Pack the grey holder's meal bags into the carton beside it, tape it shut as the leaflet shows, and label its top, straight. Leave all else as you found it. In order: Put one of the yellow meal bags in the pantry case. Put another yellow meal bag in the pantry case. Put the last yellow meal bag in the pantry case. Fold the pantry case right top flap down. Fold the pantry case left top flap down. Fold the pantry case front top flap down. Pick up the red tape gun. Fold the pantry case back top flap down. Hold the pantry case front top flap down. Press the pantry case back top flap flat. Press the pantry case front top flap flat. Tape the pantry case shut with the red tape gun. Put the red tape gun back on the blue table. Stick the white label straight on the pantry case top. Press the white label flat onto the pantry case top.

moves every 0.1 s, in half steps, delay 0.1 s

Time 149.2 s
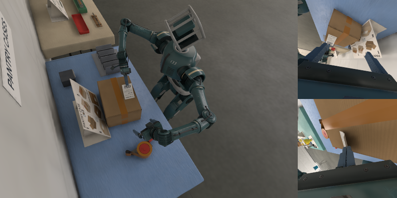C554 R486760466523574437475567570000e474703574 L515729369456566561421503439110e603708372

R496540511
R497534507
R498526502
R500520502
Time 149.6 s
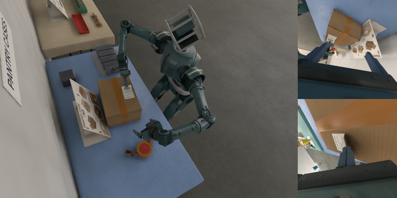C554 R485768468523574437475567570000e474707576 L515729369456566561421503439110e603708372

hold
R500512500
hold
hold
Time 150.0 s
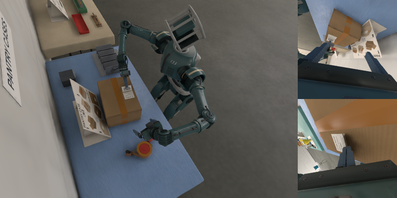C554 R485768468523573436475568569000e474708576 L515729369456566561421502439110e603708372

R500512500504502503513
hold
R500512500504500501500
hold
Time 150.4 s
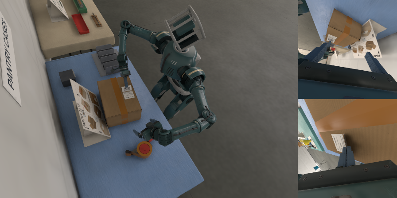C554 R485768468522573436475568569000e474708576 L515729369456566561421502439110e603708372

hold
hold
hold
hold
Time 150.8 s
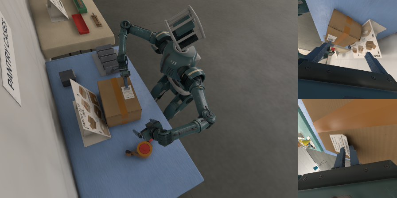C554 R485770469522574437475567570013e474708576 L515729369456566561421503439110e603708372

R501500496
R500500502
R496498511
R494496521
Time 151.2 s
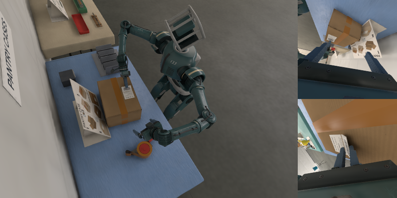C554 R484770469522575437475567570013e474708576 L515729369456566561421503439110e603708372

R493496525
R494494523e510496524
R492490521e510492522
R495490515
